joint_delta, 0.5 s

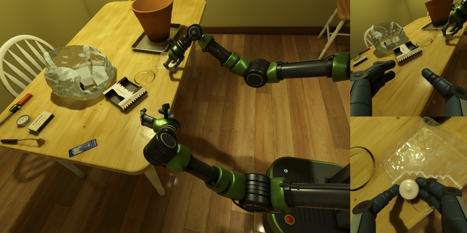R joints 17 59 63 -145 79 -74, 851 -390 785, 45 -18 -87, -57 -81 -12, 29, tips 0 -23 145, 12 21 146, -12 24 147. L joints 0 53 78 65 -105 32, 793 27 898, 69 -66 -29, -72 -58 -39, 48, tips 0 33 145, 12 -32 147, -12 -32 147. Torso joints 246. Camera 521 454 1473, 25 -57 -78, -96 -24 -13

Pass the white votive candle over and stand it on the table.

R502544503579587409485t500510497i500493498m500490497 L475511468487511483501t500500500i500500501m500500501
